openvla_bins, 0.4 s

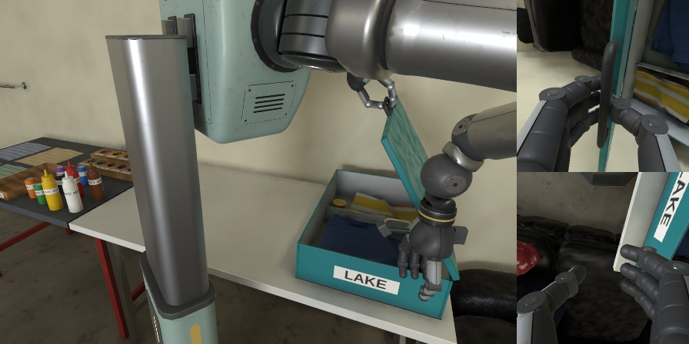R 323 220 630, 2 92 40, 15 -40 91, 40, tips 0 -29 145, 23 28 147, 0 28 147, -23 28 146. L 368 -192 888, 67 74 1, -62 55 55, 0, tips 0 7 144, 23 -3 145, 0 -7 148, -23 -3 145. Base. Camera 648, -1 -91 -41

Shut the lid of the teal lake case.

128 128 128 128 128 128 80 128 128 128 128 128 128 128 128 128 128 128 128 114 134 137 127 129 126 0 128 128 128 128 128 128 128 128 128 128 128 128 128 128 128
